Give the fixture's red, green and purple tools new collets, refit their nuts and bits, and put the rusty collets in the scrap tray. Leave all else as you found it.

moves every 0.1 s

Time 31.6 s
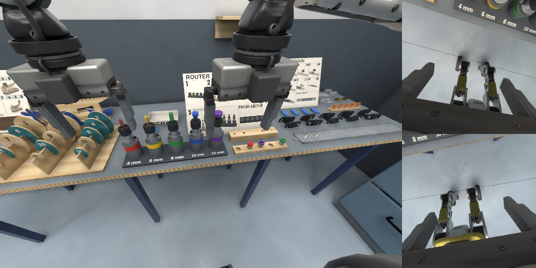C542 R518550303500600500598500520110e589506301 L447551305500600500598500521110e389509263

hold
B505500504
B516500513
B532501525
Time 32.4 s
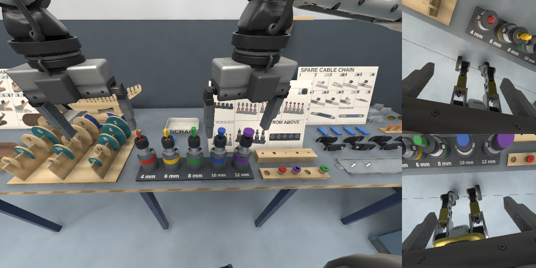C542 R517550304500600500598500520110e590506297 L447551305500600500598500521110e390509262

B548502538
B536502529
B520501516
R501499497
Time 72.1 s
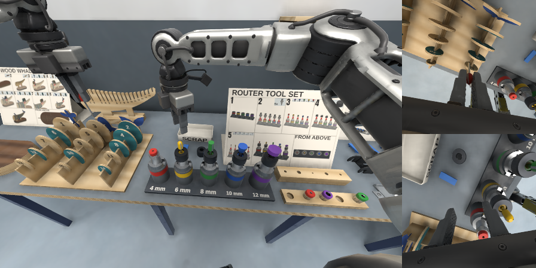C542 R480571333500600500552500415045e552516315 L412552341500600500599500513010e395514273

R462481470
R462489470e466491493
R466509473e469500495
R472526479e475508497
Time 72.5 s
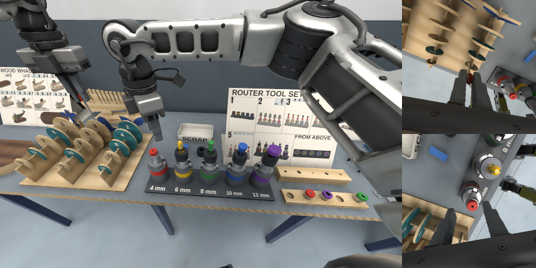C541 R465570322500600500552500415045e538513313 L412552341500600500599500513010e396514273

R483535487
R493534494
R498526498
R500516500
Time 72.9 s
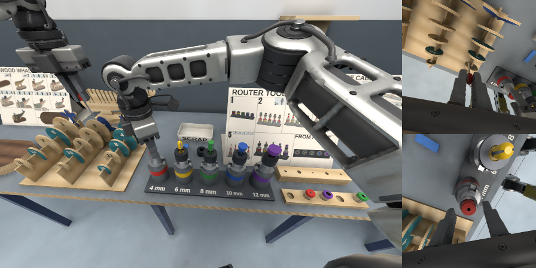C542 R462583319500600500552500415045e533519313 L412551341500600500599500513010e396514273

R500507500
hold
hold
R500500500500500500460
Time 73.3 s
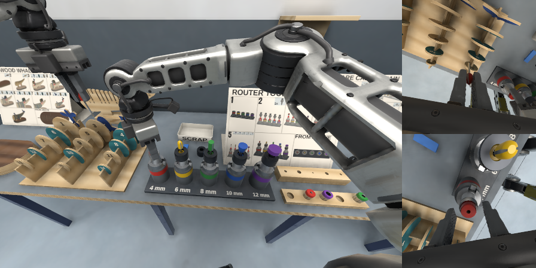C542 R462584319500600500552500415042e533520314 L412551341500600500599500513010e396514273

R500500500500500500460
R500500500500500500474
hold
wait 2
R500486500
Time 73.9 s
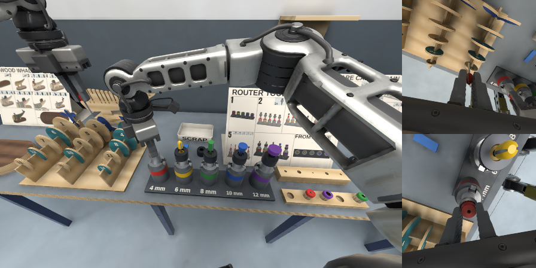C542 R462583319500600500552500415023e533520314 L412551341500600500599500513010e396514273

R500471501
R501457502
R503454505
R511473520501498501500
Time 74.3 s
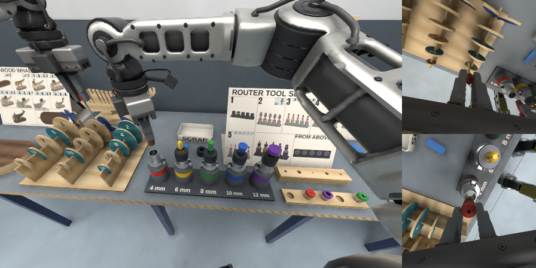C541 R463566321500600501553501415023e534513312 L412551341500600500599500513010e396514273

R521497537502496501500
R526513546503496501500
R526516547503496501500
R525517545503496501500
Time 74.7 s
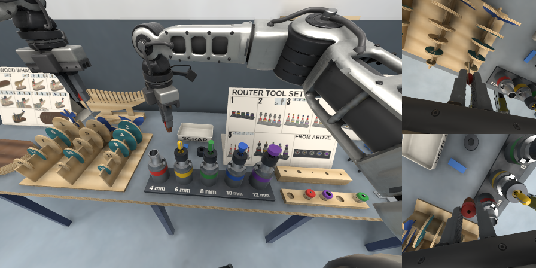C542 R473571340498600504558505418023e542516314 L412551341500600500599500513010e396514273

R526517546504496501500
R526517546504496501500
R526516546504496501500
R525516546503496501500
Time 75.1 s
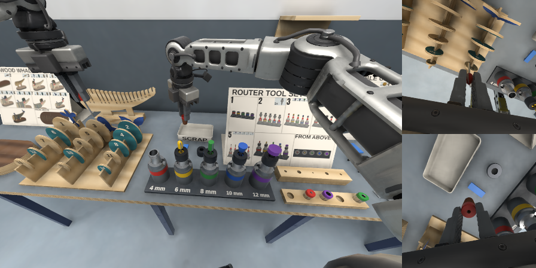C542 R485578359496600509562510422023e548522316 L412551341500600500599500513010e396514273

R525518545503496501500
R522525540504497501500
R519533533503497500500
R511544520502498500500
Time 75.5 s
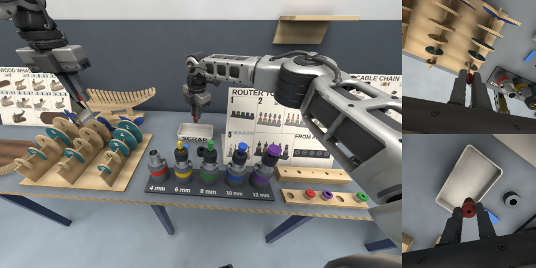C542 R493588374494599512566513426023e548530318 L412551341500600500599500513010e396514273

R503550508
R499546500
R499536499
R500525499
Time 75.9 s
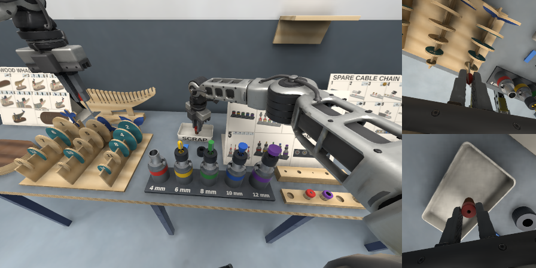C542 R494609376494599513566513426023e547540318 L412551341500600500599500513010e396514273

R500516500
R500507500
hold
hold
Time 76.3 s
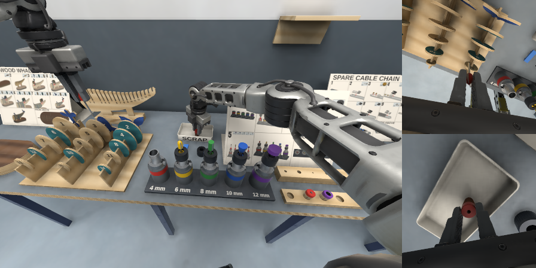C542 R494612376494599513566514426023e546542318 L412551341500600500599500513010e396514273

R500500500500500500512
hold
hold
hold
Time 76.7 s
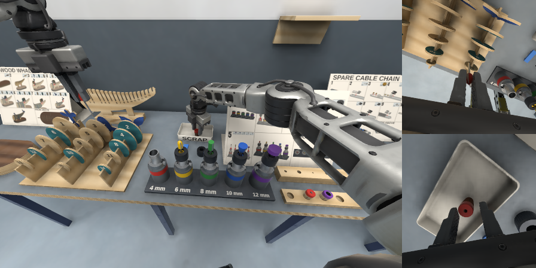C542 R494612376494599513566514426035e546542318 L412551341500600500599500513010e396514273

R500493499
R500480499e503484501
R500464500e502477501
R500452500
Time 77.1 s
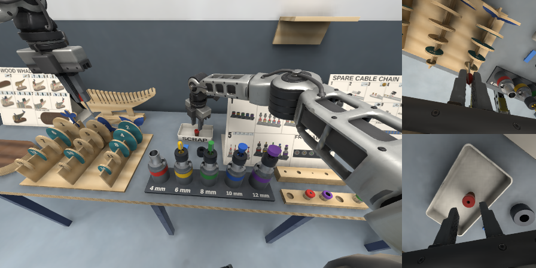C541 R494601376494599513566514426035e547537318 L412552341500600500599500513010e395514273

R504447497499500500507
R510446492
R519453485
R528463477499500499500
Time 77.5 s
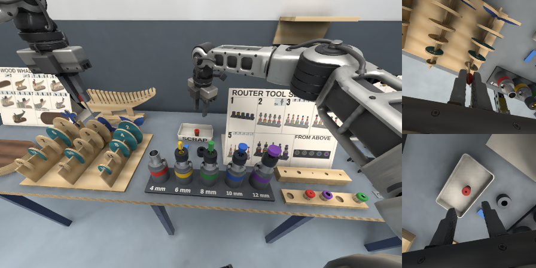C542 R500580371494599513566513426042e555525317 L412552341500600500599500513010e396514273

R536477471498500499500
R541490466498500499500
R543500464497500499500
R544505464
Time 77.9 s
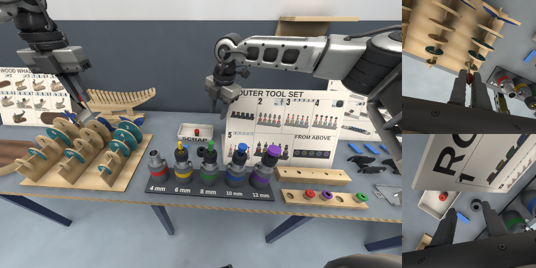C542 R517576357496599510566511426042e576521312 L412552341500600500599500513010e395514273

R543508464497500499500
R543508464
R544508464498500499500e543504472
R544508464497500499500e541505469
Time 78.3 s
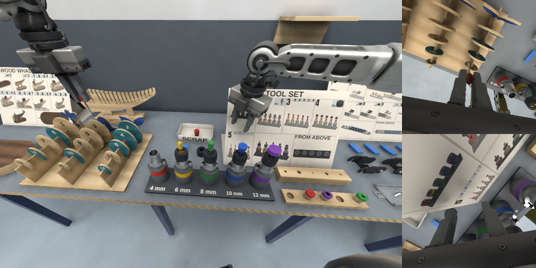C542 R535579342496600508566508426042e597522302 L412552341500600500599500513010e395514273

R543508464497500499500
R544508464497500499500
R544508464
R544508464498500499500
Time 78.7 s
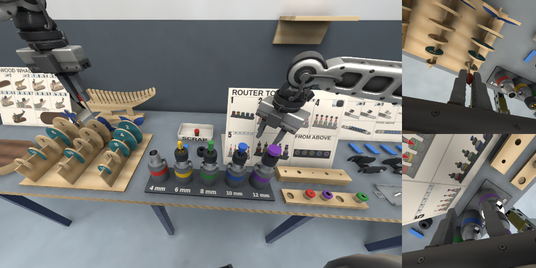C542 R553582326497600505567506426042e613527286 L412552341500600500599500513010e396514273

R544508464498500498500
R544508464497500498500
R543508465
R543509465498500499500
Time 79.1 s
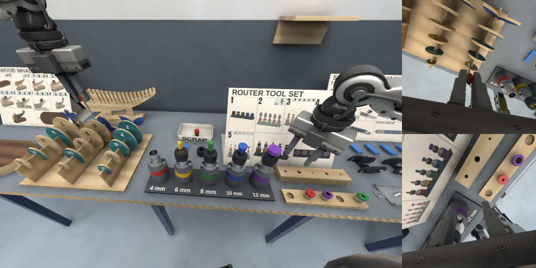C542 R571585311498600503567503426042e624536264 L412552341500600500599500513010e396514273

R541515466497500499500
R537524470e504522446
R527531477498500499500e500517459
R515531488e499507477
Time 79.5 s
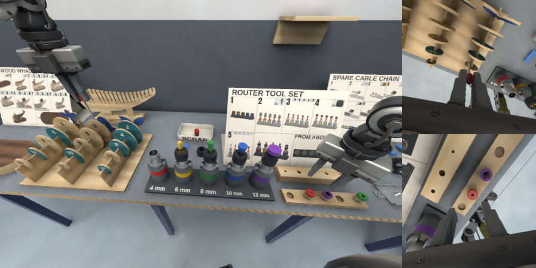C541 R585595300499600500567501425042e626545242 L412551341500600500599500513010e395514273

R506523496e499501493
R502510499
hold
R500500500
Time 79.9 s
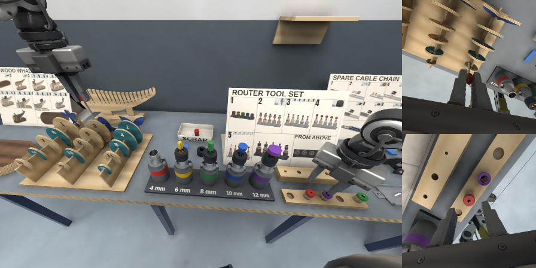C541 R586599299500600500567500426042e626546239 L412552341500600500599500513010e396514273

hold
R499504500
R499512499
R499519499
